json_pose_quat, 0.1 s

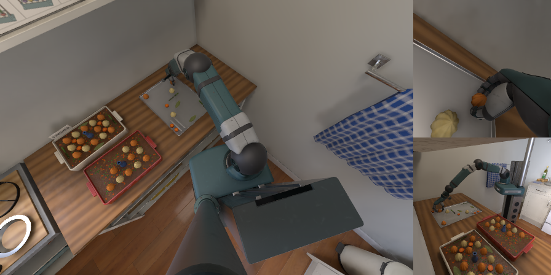R 761 211 19, 1 2 -100, 97 24 1, 34, tips 15 22 125, 21 71 125, 4 72 125. Base. Camera -7 159 790, 35 -9 -93, -25 -97 0
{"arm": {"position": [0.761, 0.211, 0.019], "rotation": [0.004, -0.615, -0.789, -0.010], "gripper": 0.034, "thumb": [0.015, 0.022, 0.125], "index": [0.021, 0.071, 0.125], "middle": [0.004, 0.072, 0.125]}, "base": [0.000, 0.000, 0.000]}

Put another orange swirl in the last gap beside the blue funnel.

{"arm": {"position": [0.761, 0.211, 0.018], "rotation": [0.003, -0.615, -0.788, -0.010], "gripper": 0.016, "thumb": [0.015, 0.025, 0.124], "index": [0.021, 0.067, 0.125], "middle": [0.004, 0.069, 0.125]}, "base": [0.000, 0.000, 0.001]}
